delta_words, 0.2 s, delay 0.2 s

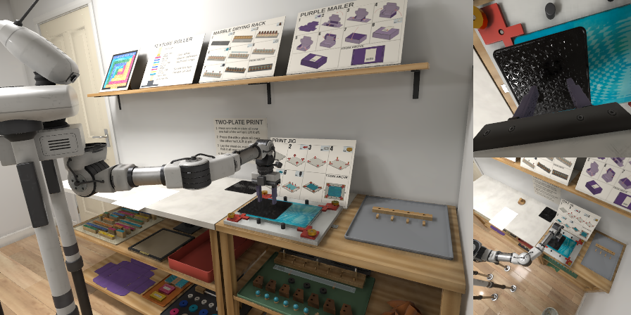R 93 463 1150, 0 100 1, 83 0 -56, 57. Base. Camera 1326, -2 23 97, 100 7 0

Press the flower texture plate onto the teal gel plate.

R left 2 down 24 tipaway 0 B500500500
